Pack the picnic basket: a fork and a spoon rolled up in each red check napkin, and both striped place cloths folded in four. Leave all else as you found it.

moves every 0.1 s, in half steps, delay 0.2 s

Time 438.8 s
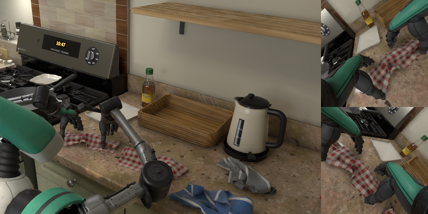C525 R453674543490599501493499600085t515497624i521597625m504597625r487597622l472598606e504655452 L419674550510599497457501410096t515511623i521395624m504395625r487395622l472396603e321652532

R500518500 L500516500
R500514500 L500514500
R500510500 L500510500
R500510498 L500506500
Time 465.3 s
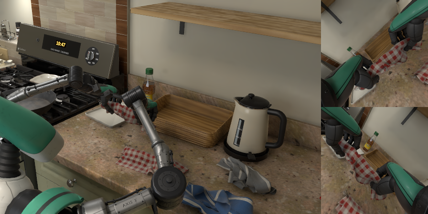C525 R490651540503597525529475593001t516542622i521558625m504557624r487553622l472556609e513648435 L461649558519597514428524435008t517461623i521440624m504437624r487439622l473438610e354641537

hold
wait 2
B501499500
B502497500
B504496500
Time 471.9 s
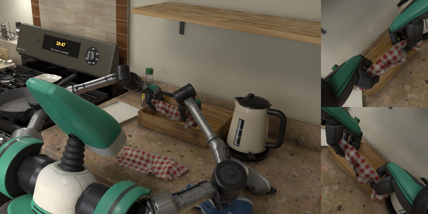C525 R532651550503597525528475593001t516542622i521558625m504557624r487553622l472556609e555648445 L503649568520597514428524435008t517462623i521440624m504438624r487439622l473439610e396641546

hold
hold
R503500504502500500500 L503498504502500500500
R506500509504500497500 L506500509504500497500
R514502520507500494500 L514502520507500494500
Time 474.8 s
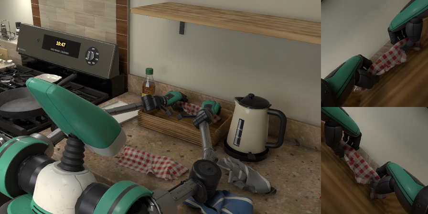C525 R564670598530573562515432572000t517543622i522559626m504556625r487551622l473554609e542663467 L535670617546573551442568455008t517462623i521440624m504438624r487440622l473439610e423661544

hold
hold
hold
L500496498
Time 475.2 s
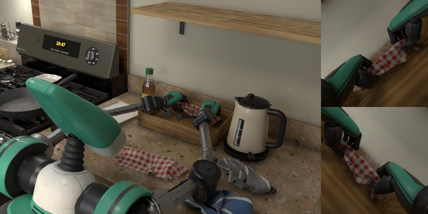C525 R564671599530573562515432572000t517542623i521558626m504555624r487551622l473554609e542664467 L535670617546572551442568456008t517462623i521440624m504438624r487440622l473439610e423661544

hold
hold
L498496500
hold
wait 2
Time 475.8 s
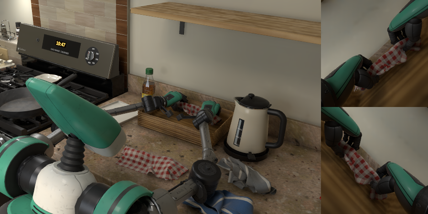C525 R564671599530573562515432572000t516542623i521558626m504555624r487551622l473554609e542664467 L535670617546572551442568456008t517462623i521440624m504438624r487440622l473439610e423661544

R500498498
L500500498498500500500
R500498498498500500500
R500502500496500503500 L500502500496500503500
R502504500493500504500 L502504502493500504500
R502506502491500504500 L502506502491498504500
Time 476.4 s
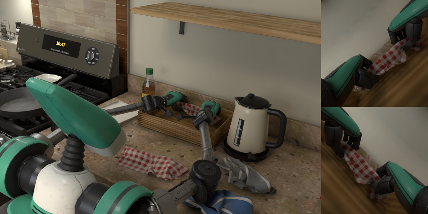C525 R564671598530573561515433573000t517542623i521558626m504555624r487551622l473554609e542663467 L535670617546573551442568456008t517462623i521440624m504438624r487440622l473439610e423661544

R502508502489500506500 L502508500489498506500
R502510500487500507500 L500510500487500507500
R502508498489498506500 L500510498489500506500
R499508496491498504500 L499510496491500506500e509490496
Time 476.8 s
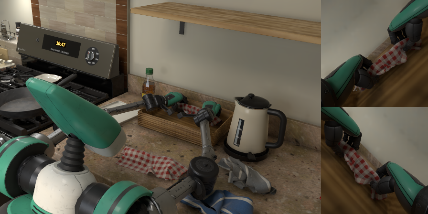C525 R565673599527578557518438577000t517542623i521558626m504555624r487551622l473554609e540661469 L536672617543578546439563451008t517462623i521440624m504438624r487440622l473439610e425659543

R497510495493500504500 L497510495493500504500
R494510493495500503500 L497508495495498503500t500487495i500507498
R494508493496500503500 L497508495496498503500t500493497i500504499m500501500
R497506495496500501500 L497506495496500501500t499495499i500503500m500500501
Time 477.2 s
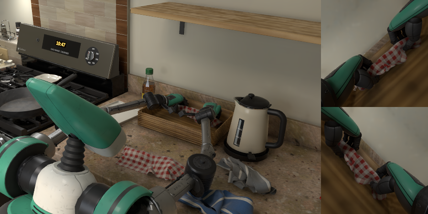C525 R565675598524583551519445581000t516542623i521558626m504555624r487551622l473554609e539660470 L536675616540582540437557447008t517462623i521440624m504438624r487440622l473439610e427658542

R499504496 L497508495t500494498m500501500
R500502498 Lt500493498i500505499
R500502500 Lt500492497i500507498m500503499r501503500l500501500
Lt500491497m500504499
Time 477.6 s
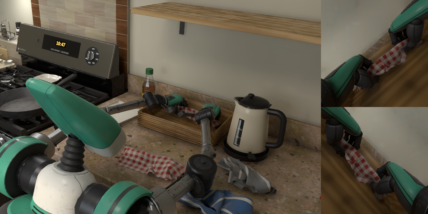C525 R564676597523584549520447582000t516542623i521558626m504555624r487551622l473554609e539660470 L535675615539583538437555446009t516461623i521438625m504436625r487439622l473439610e426658542

Rt500506498i499493498m501498500 Lt501490497i499508498
Rt500508497i499492497 Lt501489496
Rt500510496i499491497m500497499 Lt501488495i499509497m500504498
Rt500512495i500489496m500496498 Lt501487495i500510497m500505498l500502499
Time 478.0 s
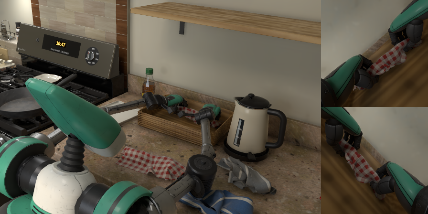C525 R564677597523584549520447582000t516542623i521558626m504555625r487551622l473554609e539660470 L535675615539584538437555446008t516461623i521438625m504436625r487439623l472439610e426658542

Rt501515494i500488496 Lt501486494
R500500500
Rt500513495i499489496 L500504500
R500498500t499504498i499493497m500499499r500503500l499503500 L500502500
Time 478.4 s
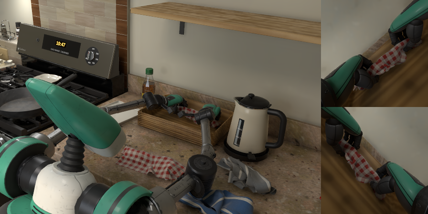C525 R564677597523584549520447582000t517543623i522559626m504555625r487551622l473554609e539661470 L535675615539584538437555446008t516461623i521439625m504437625r488439623l472439609e426658542

R500496500t499493501i499500499m500505500r500507500l500506500 L500500502t501487495i499509497r500503499l500501500
R500494500t498489502i500503500m500506501r500510500l501506500 L500498500t500495499i500505499m501503500r500501499l500499500
R500494500t498488502i500504500m500507501l500507500 L500496500500500502500t499506501i500498500m500499500r500496499l500495500
R500494498t499485502i500506500m500506501r500508500l500507500 L498494500t499510501i500496500m500498500r500495499l500494500
R500494498t499486501i500504500m500504500r500505500l499507500 L500492500t499513501i500493500m500495500r500493499l500493500
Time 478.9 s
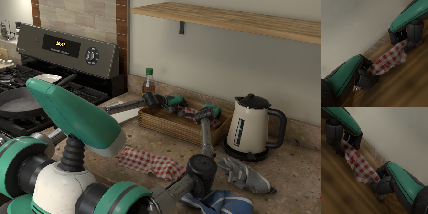C525 R564676597523584549520447582005t516539623i521559625m504559625r487558622l473559609e539660470 L535675615539584538436555445008t516462623i521439625m504437625r487440622l472439609e426658542

R500496498t500483501i500506500m500506500r500507500l500508500 L500492500t499514501i500494500m500495500r500494500l500494500
R500496500t500487501i500503500m500503500r500503500l500505500 L500494498t499512501m500496500
R500496500t500484500i500506500m500506500r500506500l500507500 L500496498t500513500i500495500m500495500r500495500l500494500
R500498500l500504500 L500496500t500512500i500495500m500495500r500495500l500495500
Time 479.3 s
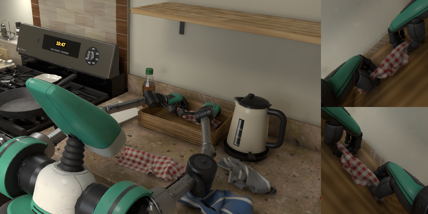C525 R564675597523584549520447582022t514528624i521566626m504566625r487566622l472568609e539660470 L535674615539584538436554446024t515472624i521433625m504433625r487432621l473431609e427657542

R500498498t500484500i500507500m500507500r500507500l500507500 L500496500t500514500i500494500m500494500r500494500l500494500
R502496498l500504500 L500496500t500512500i500495500m500495500r500495500l500495500
R502494500t501485500i500506500m500506500r500506500l500506500 L500494500t500513500i500495500m500495500r500495500l500495500
R500490500t501487500i500505500m500505500r500505500l500505500 L500488500t501512500i500495500m500495500r500495500l500495500
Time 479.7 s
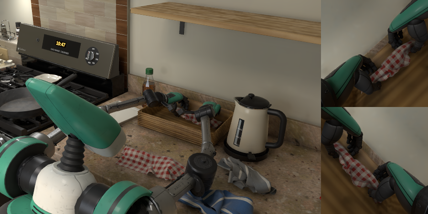C525 R563673597523584549520447582039t514518623i521572626m504572625r487573622l473575609e539659470 L535672614539584538436554445040t515482623i521427625m504427625r487426621l473424609e427657542

R500484500i500504500m500504500r500504500l500505500 L500482500
R500478500i500503500m500503500r500503500 L500476500i500497500m500497500r500497500l500497500
R500472498t500504501 L500472498t500496501l500499500
R497470496t500506501i500499500m500500499r500502500l500501500 L499470496t500494501i500501500m501500500l500499500
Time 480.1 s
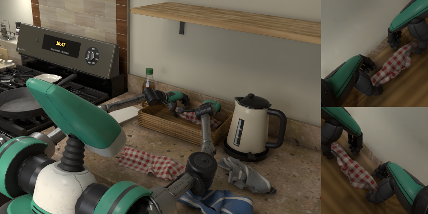C525 R564671597523584549520447583059t515504624i521579626m504579625r487579622l472582609e539658470 L535670615538584538436554445059t515495624i521421625m504421625r487420621l473418609e427656542

R495470495t500504501i500501500m500501500 L497470495t500497500i500499500m500499500
R492470489t500505500l500501500 L492470489t500498500r500499500l500499500
R488468480i500500499 L486468480t500497500
R482468471t500501500i500501500m500501500r500501500l500501500 L482466471i500499500m500499500
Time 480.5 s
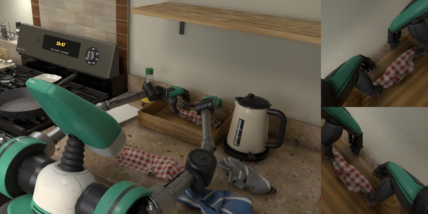C525 R563665596523584549520447582057t515508625i521580626m504580625r487582622l472583609e539655470 L534664614538584538436554445056t515491624i521420625m504419625r487419621l473416609e427653541

R478468464t500501500 L476466464e456478513
R478470462i500502500 L476468462r500499500e453478510
R479472466i500501500 L477472466
R482478473498500502500 L484478473
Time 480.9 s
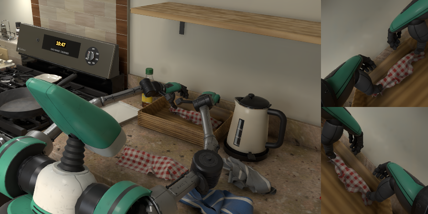C525 R560659591523584549520447582056t515510625i521581625m504582625r487582622l472585609e544653465 L531657608539584538436554446055t516489624i521419625m504418625r487418621l473416609e420650544

R488486482 L488486482
R494492491 L494492491
hold
hold
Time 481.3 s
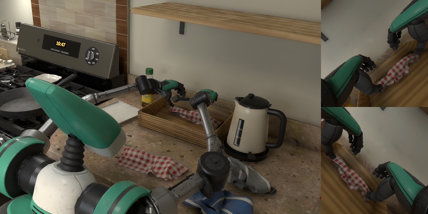C525 R556654585523584549520447582056t515511624i521582625m504582625r487583622l472585609e547651460 L527653603539584538436554445055t516488624i521418625m504418625r487417621l473416609e414647545

hold
R494498491498500500500 L494498491498500500500
R488498480496500503500m500501500r500501500l500501500 L486498482496500503500
R478494462493500506500 L475496466493500506500
R468492445489500508500t500499500i500501500m500501500 L463492450487500509500
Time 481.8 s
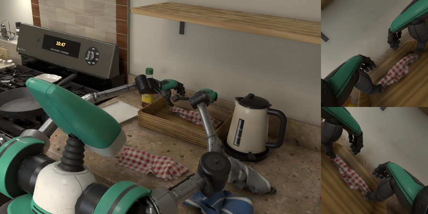C525 R555654584522585548520448583056t515511624i521582625m504582625r487583622l472585609e547651459 L526653602538584538436554445055t516488624i521418625m504418625r487417621l473416609e413647545

R459490431486500511500 L452490436486502511500e456482503
R453492422482502514500m500501500r500501500l500501500 L447492429484502511500e449478500
R451492418480502514500i500501500 L444492426482502514500
R451492418480500514500t500499500m500501500 L442494424480500514500
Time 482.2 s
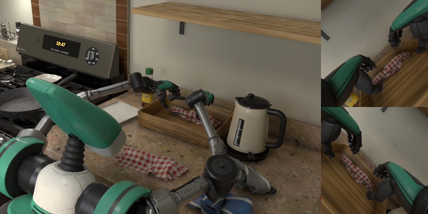C525 R549653573517589543523454586057t515511624i521583625m504583625r487583622l472586609e551649453 L519652592534589531433546442055t516488624i521418625m504418625r487417621l473416609e405645546

R452494418480500514500 L442494426480500514500
R454498417480500512500t500499500i500501500m500501500r500501500l500501500 L440500429482500514500
R459506419482500512500 L439506431482500514500e456492497
R461516418484498511500t500499500i500502500m500502500r500502500 L433514434484498511500e451494492
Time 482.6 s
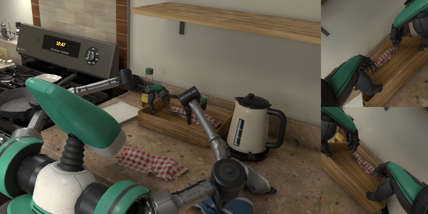C525 R538651556509595531528468590059t515510624i521584625m504584625r487584622l472587609e555647444 L506651576526595520429532437055t516488624i521418625m504418625r487417621l473416609e395642546

R465522419486498509500t500499500i500501500 L432520438486496511500e445500493
R469528419485498507500t500498500i500501500l501501500 L429526441488496511500
R471528418486498509500 L429526441488496511500
R469532419486498509500i500501500m500501500r500501500l500501500 L427528442486496511500
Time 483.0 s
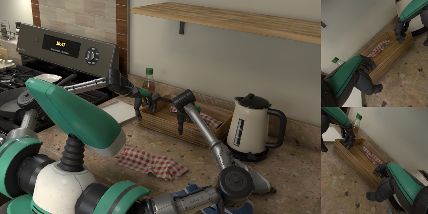C525 R529654538501598521529479593061t515509624i521585625m504585625r487586622l472588609e558648436 L492654562518598510429520433055t516488624i521418625m504418625r487417621l473416609e385641545

R469530421487496507500t500499500e510506449 L429528441486496511500
R470530423487496507500t500499500i500502500m500501500 L429528443488496511500
R473526428487498509500i500501500 L436524448489496508500
R476524435489498506500 L444522454489496508500e460506484
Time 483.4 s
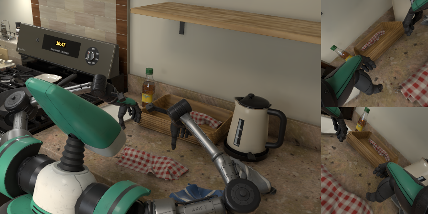C525 R523661521496599513529489595063t515507625i521586625m504586625r487587622l472589609e561650425 L476660550511599502430510430055t516488624i521418625m504418625r487417621l473416609e373644543

R482518455491498504500 L459518468491496508500e469500486
R490512471 L475510479
R495504487496500503500 L490504490496500503500
hold
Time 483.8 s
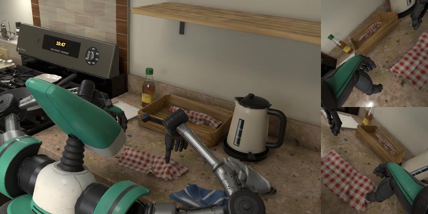C525 R517666507492600506528497596065t515507625i521587625m504587625r487587622l472589609e561651417 L464665540506600497432502427055t516488624i521418625m504418625r487417621l473416609e364645540

R500500500 L500500500
hold
hold
hold
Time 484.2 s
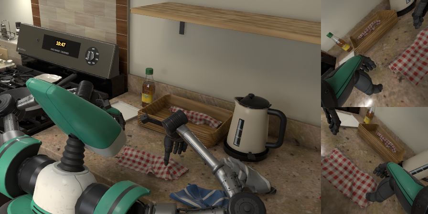C525 R517667506491599504528498596065t515507625i521587625m504587625r487587622l472589609e561652416 L463665539505600495432500427055t516488624i521418625m504418625r487417621l473416609e363645539

R500502500t500499500i500501500m500501500r501501500l500501500 L500502500
R500504502500498500500t500498500i500502500m500502500r501502500l500502499 L500506500
R500510502500496500500r500502500 L500512498
R502516502500494500500t500498500i500502500m500502500r500503500l500503499 L502518498
R503522504500494500500t500498500 L504522497
R503524504500494500500m500502500 L504524497
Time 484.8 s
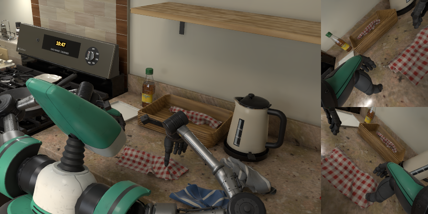C525 R517668506491599504526498596068t515506625i521588625m504588625r488589622l473588609e562652416 L463667539505600495432500427055t516488624i521418625m504418625r487417621l473416609e363646539

R502522502500494500500 L504522497
R502520502 L502518498
R500518500 L502514498
R500518500 L502510498
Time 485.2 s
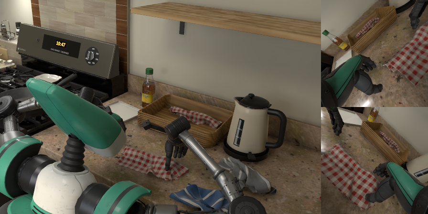C525 R518673507491600503522499598071t515504625i521590625m503590625r488591622l472592608e562655414 L464672539505600495432500427055t516488624i521418625m504418625r487417621l473416609e363648540

R500516500 L502508498
R500512500 L502506498
R500508498
R500506498 L500502500
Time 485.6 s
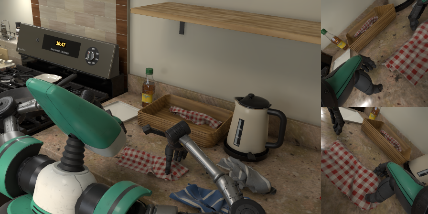C525 R518677507491600503522499598071t515504625i521590625m503590625r488591622l472592608e562656413 L464674538505600495432500427055t516488624i521418625m504418625r487417621l473416609e363649540

hold
hold
Rm501500500
Rt500499500
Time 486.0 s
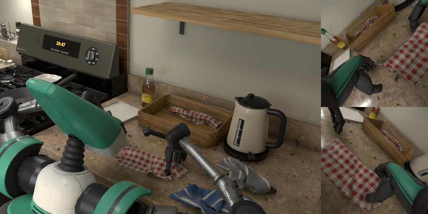C525 R518678507491600504522498598071t515503625i521590625m504590625r488591622l472592608e562656413 L464675538505600495432500427055t516488624i521418625m504418625r487417621l473416609e363649540

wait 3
R498502500
hold
hold
R500500500
hold
L502500498
hold
Rm499501501 L502498498
Rt499500499 L503498495
L507498493
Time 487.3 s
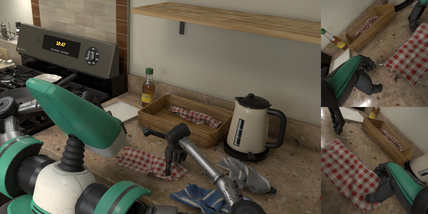C525 R518678507491600504522498598072t515503625i521590625m504590625r488591622l472592608e562656413 L464675538505600495432500427055t516488624i521418625m504418625r487417621l473416609e363649540

L509498492
Rt500500501 L509498492
Rm500501500 L509500492
L511500492
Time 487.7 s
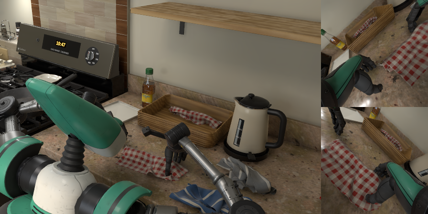C525 R518678507491600504522498598072t514503624i521590625m504590626r488591622l472592608e562656413 L466675537505600495432500427055t516488624i521418625m504418625r487417621l473416609e365648541

L511500492
L511498492
Rm500501500 L511498492
Rt501500499 L511500494
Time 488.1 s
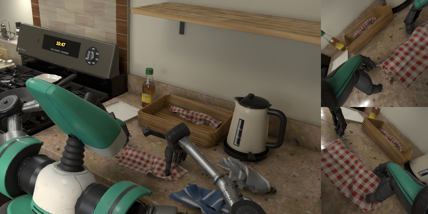C525 R518678507491600504522498598072t515503625i521590625m504590626r488591622l472592608e562656413 L468675535505600495432500427055t516488624i521418625m504418625r487417621l473416609e367647542

L509500494
L509500494
Rm500501500 L509498494
L507500494
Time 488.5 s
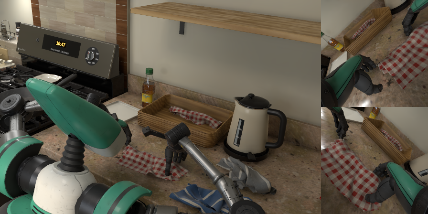C525 R518678507491600504522498598071t515503624i521590625m504590625r488591622l472592608e562656413 L470675533505600495432500427055t516488624i521418625m504418625r487417621l473416609e370647543

hold
L502500498
hold
hold
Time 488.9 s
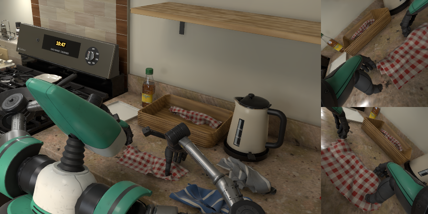C525 R518678507491600504522498598072t515503624i521590625m504590625r488591622l472592608e562657413 L471675532505600495432500427055t516488624i521418625m504418625r487417621l473416609e372646543

hold
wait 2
L500500502
hold
hold
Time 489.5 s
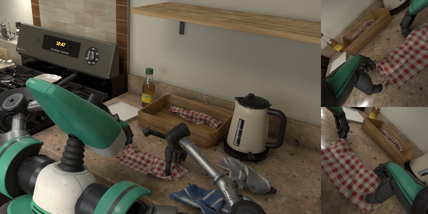C525 R518678507491600504522498598072t515503624i521590625m504590625r488591622l472592608e562657413 L471675532505600495432500427055t516488624i521418625m504418625r487417621l473416609e372646543

hold
Rm499502500
hold
hold
